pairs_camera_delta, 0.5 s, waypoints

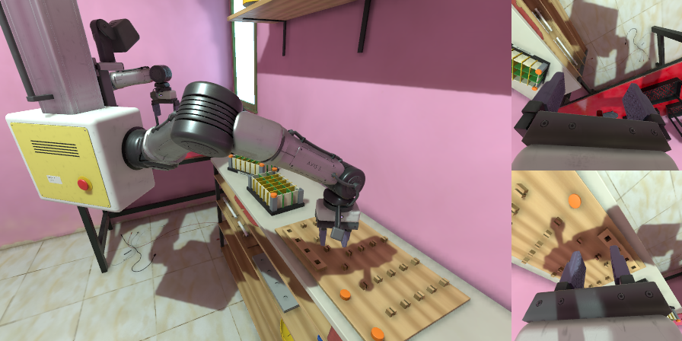R 199 174 620, 2 90 43, -99 -3 11, 42. L -413 -266 1125, 1 91 41, -97 -10 23, 94. Base. Camera 557, -1 -91 -41

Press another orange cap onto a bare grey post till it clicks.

R: position x=+25 y=+72 z=-39 rotation rx=-0.5 ry=-1.3 rz=-0.8 | L: position x=+0 y=+0 z=+0 | base forward=+0 left=+0 turn_left=+0.0
